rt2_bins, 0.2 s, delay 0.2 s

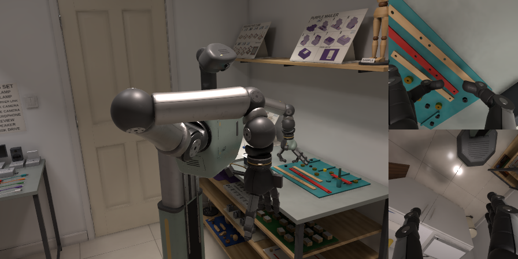R 379 -346 351, 0 -1 -100, 0 100 -1, 126, tips 0 -75 145, 23 74 147, 0 74 147, -23 74 147. L 179 699 89, 5 0 -100, -100 -3 -5, 31, tips 0 25 129, 23 -102 130, 0 -24 130, -23 -103 129. Base. Camera 632 -1033 800, -52 81 -27, 85 52 -5

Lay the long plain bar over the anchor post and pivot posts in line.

0 128 128 128 128 128 128 0 128 128 128 128 128 128 128 128 128 128 128 128 131 126 126 128 126 156 192 128 128 128 128 128 128 128 128 128 128 128 128 128 128 128
